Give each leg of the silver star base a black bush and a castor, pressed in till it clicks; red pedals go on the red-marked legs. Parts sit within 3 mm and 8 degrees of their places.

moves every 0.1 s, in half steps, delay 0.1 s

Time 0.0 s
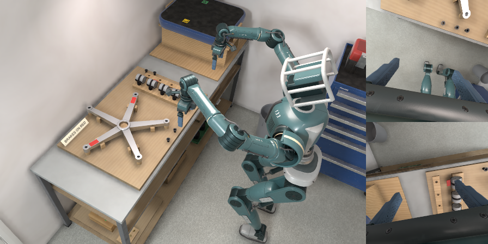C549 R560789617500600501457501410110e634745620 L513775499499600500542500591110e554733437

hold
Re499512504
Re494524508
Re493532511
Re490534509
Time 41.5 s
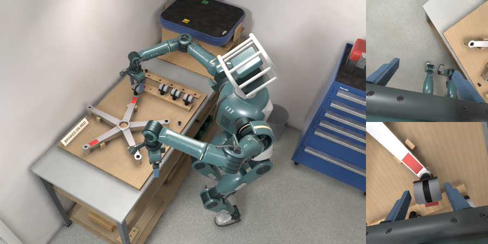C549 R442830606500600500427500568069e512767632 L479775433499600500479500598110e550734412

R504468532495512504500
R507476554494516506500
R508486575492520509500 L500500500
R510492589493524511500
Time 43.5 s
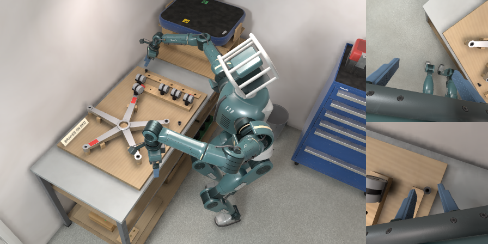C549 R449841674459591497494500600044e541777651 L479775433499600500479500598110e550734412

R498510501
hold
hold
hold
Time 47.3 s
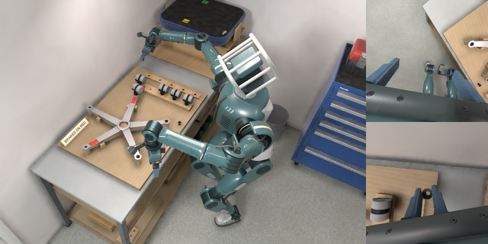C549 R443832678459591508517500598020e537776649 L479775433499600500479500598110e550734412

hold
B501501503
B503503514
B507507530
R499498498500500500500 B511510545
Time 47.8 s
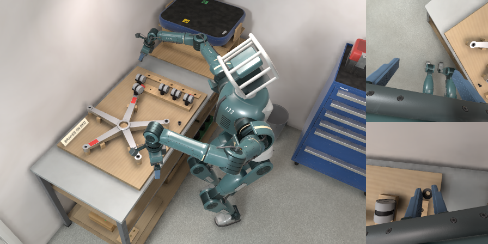C549 R439832673458591506515500599020e535776648 L481775429499600500476500597110e552734411

B515513557
B517516566
B518517572
B518517574
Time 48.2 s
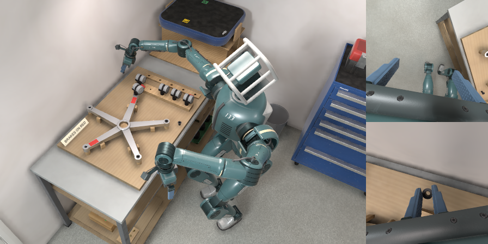C549 R411832638458591499498500600020e512776631 L494775405499600500460500592110e566734400

B518517572
B517516566
B514513557
B511510545
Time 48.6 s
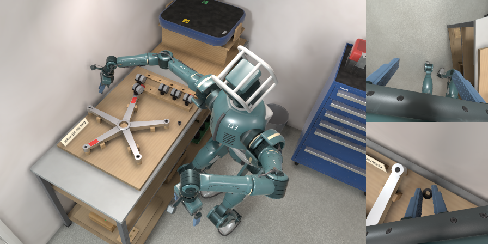C549 R386832590459591491477500597020e485776604 L515775379499600500442500581110e586734389

B507507530
B504503514
hold
hold
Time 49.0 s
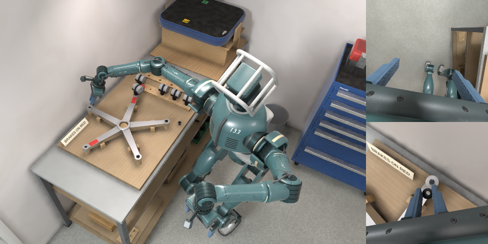C549 R379831572460591488470500595020e475776590 L524775371499600500436500577110e597734385

hold
hold
hold
hold
R500502506
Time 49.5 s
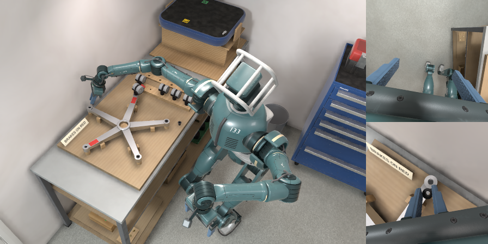C549 R379831572460591487470500595020e476776590 L524775371499600500436500577110e596734386

R500504513
R502510512
R500512506
hold
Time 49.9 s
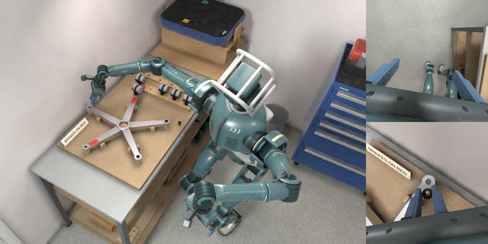C549 R380833574460591487470500595020e476776590 L524775371499600500436500577110e596734386

R500502500
hold
hold
R491500497
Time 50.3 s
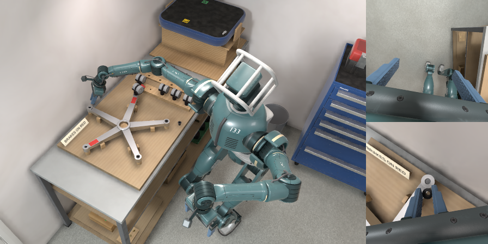C549 R380834574460591487470500595020e476776590 L524775371499600500436500577110e596734386

R481502494
R474506492
R473510494
R479512494
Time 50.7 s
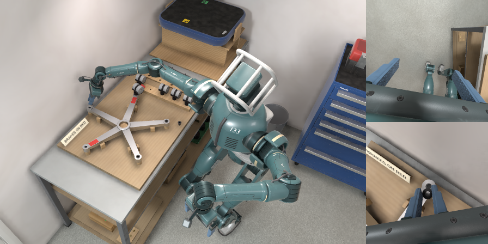C549 R376834573460591487470500595020e473776587 L524775371499600500436500577110e596734386

R486514496
R493518498
R498524501
R500528500
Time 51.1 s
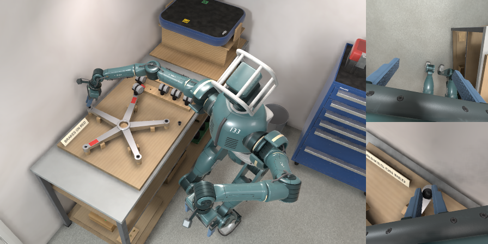C549 R373838573460591488470500595020e469777582 L524775371499600500436500577110e596734386

R500528500
R500522500
R500514500
R500506500
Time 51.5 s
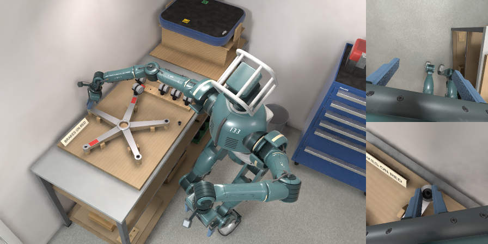C549 R373843573460591488470500595020e469778581 L524775371499600500436500577110e596734386

hold
hold
R502500499500500500513
R502496499500500500540
R500484500500500500540
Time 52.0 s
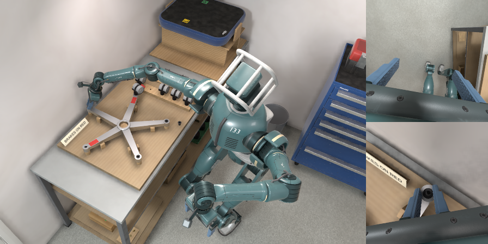C549 R373843573460591488470500595028e469778581 L524775371499600500436500577110e596734386

R500466500498498501538
R505448503498492501500
R512436511500486500500
R524432522501484502500
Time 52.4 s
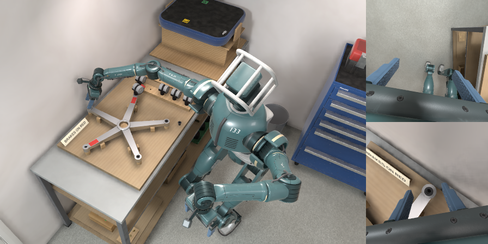C549 R374835573460590486467500594064e470777583 L524775371499600500436500577110e596734386

R536438533501484502500
R551454548498482501500
R566472561498480501500
R575486570500480500500
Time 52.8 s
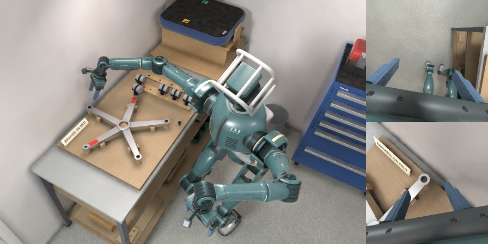C549 R383824581461590480455500589071e477775592 L524775371499600500436500577110e596734386

R578494573501478502500
R579500575499478503500e570524547
R582502577498478501500
R581502575498478501500
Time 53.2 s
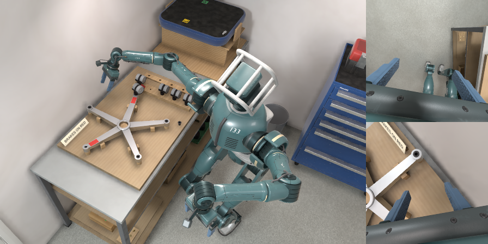C549 R399822597463589474442499581071e492779604 L524775371499600500436500577110e596734386

R581500575500478500500
R581500575498478501500e555514522
R582500577498478501500e550514517
R582502577498478501500e542514514
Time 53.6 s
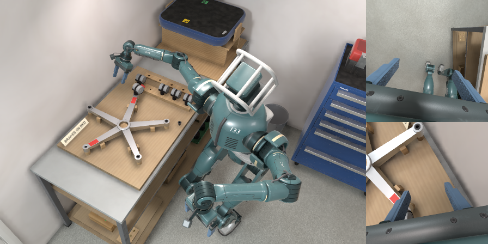C549 R416822613468589468429500571071e505782610 L524775371499600500436500577110e596734386

R579500575500478500500e537508509
R575504570500480500500
R570508566500480500500
R560518556498482501500
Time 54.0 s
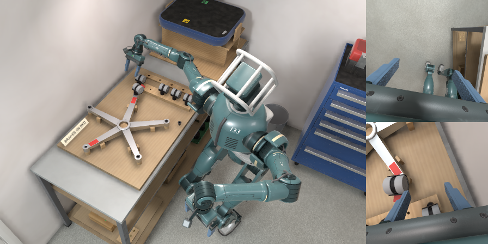C549 R433823628472589463420500559071e513784613 L524775371499600500436500577110e596734386

R548526543500486500500
R533534531500488500500
R521536519500490500500
R509530508500494500500
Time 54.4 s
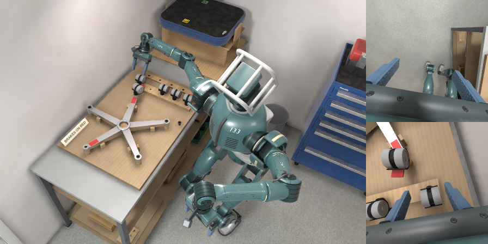C549 R442829637476588459414500550071e515784613 L524775371499600500436500577110e596734386

R503522503500496500500
hold
hold
R500500500
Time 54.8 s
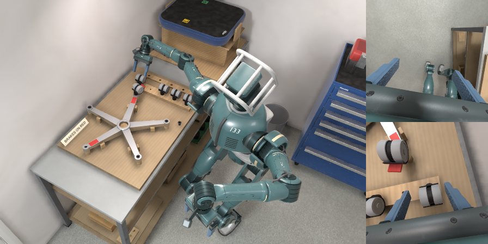C549 R443832637477588458412500548071e514786613 L524775371499600500436500577110e596734386

hold
R500502500
R499512498
R497524497
R497536499
R498542501
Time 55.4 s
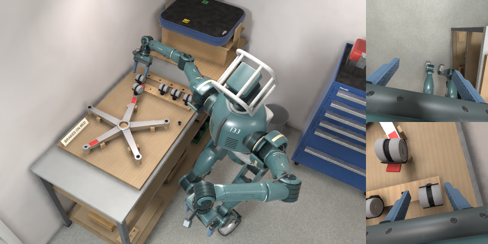C549 R443835637478588459412500548071e514787613 L524775371499600500436500577110e596734386

R500542500e494522496
R498538501e496520493
R500532500e496516495
R500524500
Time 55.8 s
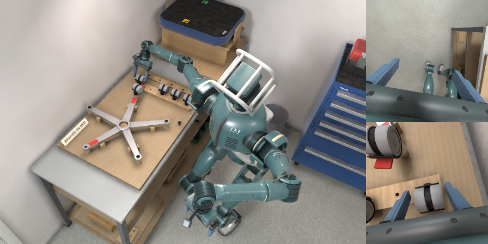C549 R442843637477588458412500548071e513790612 L524775371499600500436500577110e596734386

R500516500
R500512500
R500506500
hold
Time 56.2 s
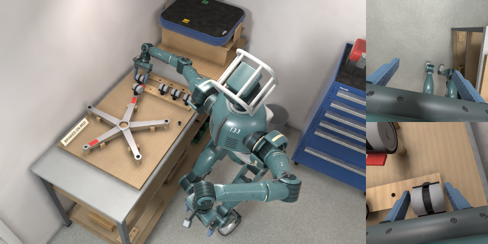C549 R442847637477588458412500548071e512792611 L524775371499600500436500577110e596734386

hold
R500500500500500500460
R500500500500500500460
R500500500500500500460
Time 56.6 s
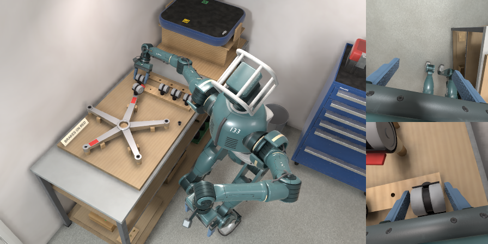C549 R443848637477588459412500548066e512792611 L524775371499600500436500577110e596734386

R500500500500500500460
R502500499500500500490
R502500499500500500490
R500500500500500500490
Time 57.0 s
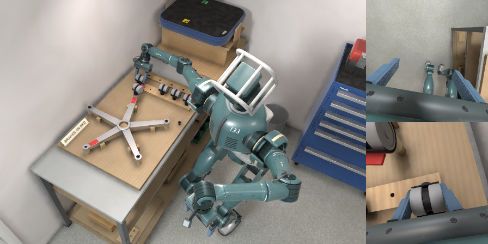C549 R442848637477588459412500548052e512792611 L524775371499600500436500577110e596734386

hold
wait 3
R502486499
R502470499
R500450500500502500500
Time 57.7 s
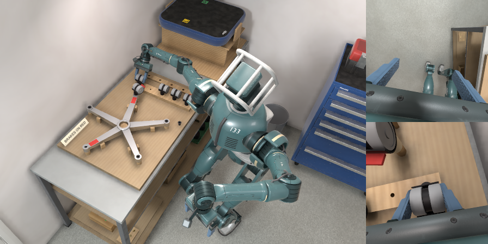C549 R442847637477588459412500548052e512792611 L524775371500600500436500577110e596734386

R497436499500508500500
R493422492500516500500
R487414487499522498500e523480507
R477416476501524497500
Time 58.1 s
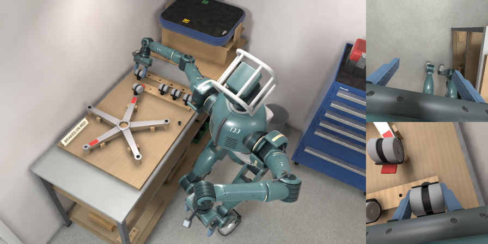C549 R442834636475588461416500554052e516787613 L524775371500600500436500577110e596734386

R466430467502524499500
R455450453500524500500
R445468442500524500500
R436484432499526498500
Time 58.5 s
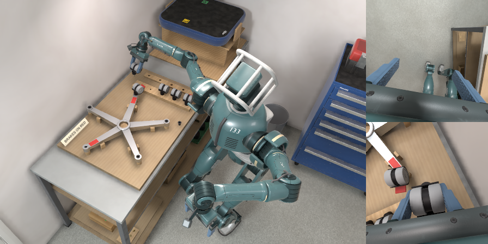C549 R435820630469589467426500568052e518783614 L524775371499600500436500577110e596734386

R432494425499528498500e473500494
R429500424499528498500e468498492
R429500424502528499500e461496490
R429500424502530499500
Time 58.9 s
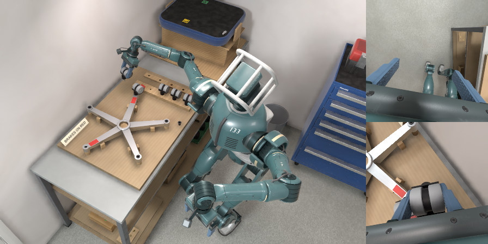C549 R421818615464589473441500581052e513782613 L524775371499600500436500577110e596734386

R429498424500530500500
R431500424499528498500
R431500424499528498500
R431500424499528498500
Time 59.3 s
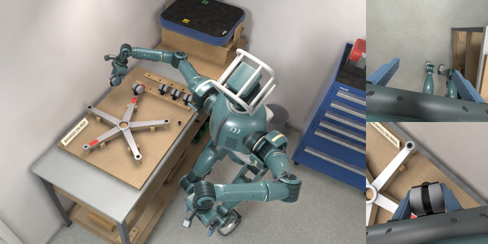C549 R406818599460590482459500591052e503779610 L524775371499600500436500577110e596734386

R432500427501528497500
R438504432502528499500
R444510436500526500500
R452518448500522500500
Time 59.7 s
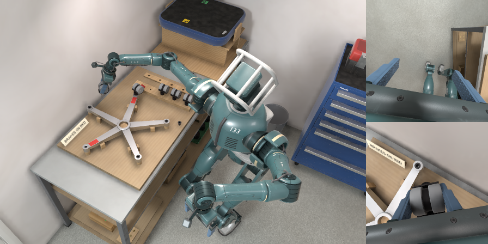C549 R392818583458590491478500598052e488776602 L524775371500600500436500577110e596734386

R462526460500518500500
R474532473500514500500
R486532483500512500500
R494526494500508500500
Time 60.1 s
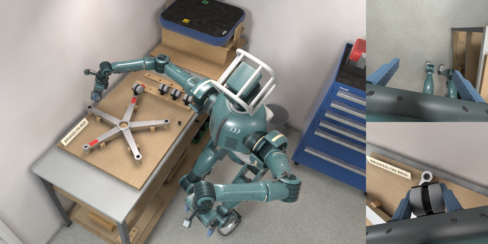C549 R384823574458591497492500600052e480776594 L524775371499600500436500577110e596734386

R499518498500504500500
R500510500500502500500
hold
hold
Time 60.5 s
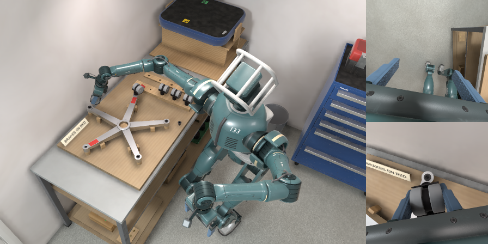C549 R383828573457590498496500600052e479776593 L524775371499600500436500577110e596734386

hold
R492498501
R481500500
R474504498
R472506499
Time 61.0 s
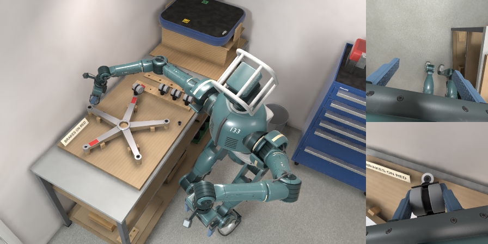C549 R381828573458591498496500600052e477776592 L524775371499600500436500577110e596734386

R477508499
R483510499
R492514501
R496518501
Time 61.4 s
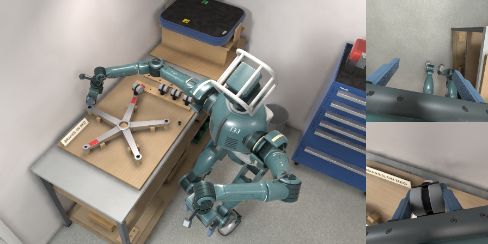C549 R376830573458591499496500600052e473776587 L524775371499600500436500577110e596734386

R501522502
R500522500
R500518500
R500512500499500498500
